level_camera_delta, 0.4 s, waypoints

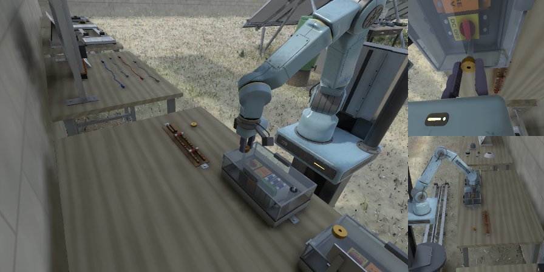R 148 416 561, 0 100 0, -78 0 -63, 25. Base. Camera 524, 3 56 83, 100 -5 0

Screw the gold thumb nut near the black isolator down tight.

R497502511501580501490 B500500500
